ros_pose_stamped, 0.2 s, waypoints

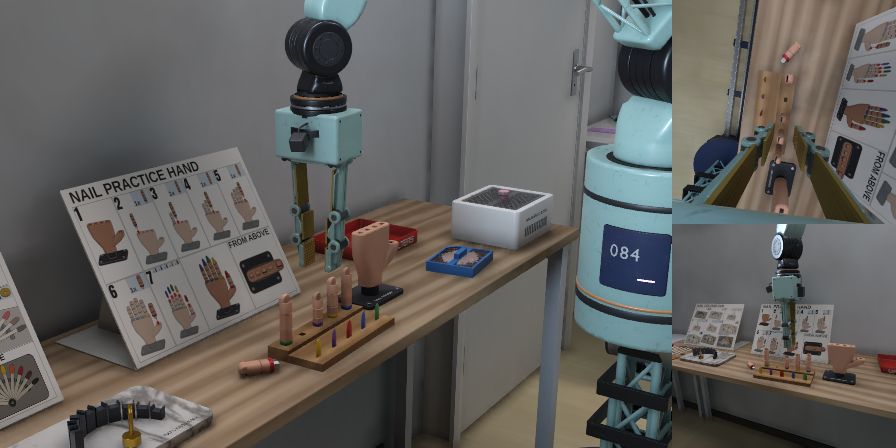R 595 -377 143, -2 0 -100, 6 -100 0, 38. Camera 1794 505 623, -78 -55 -28, -58 82 0
pose: {position: {x: 0.5946, y: -0.3768, z: 0.1428}, orientation: {x: 1.000, y: 0.030, z: -0.009, w: 0.002}}
gripper: {position: 0.0380}

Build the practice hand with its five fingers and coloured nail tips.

pose: {position: {x: 0.5992, y: -0.3747, z: 0.1258}, orientation: {x: 1.000, y: 0.030, z: 0.002, w: -0.001}}
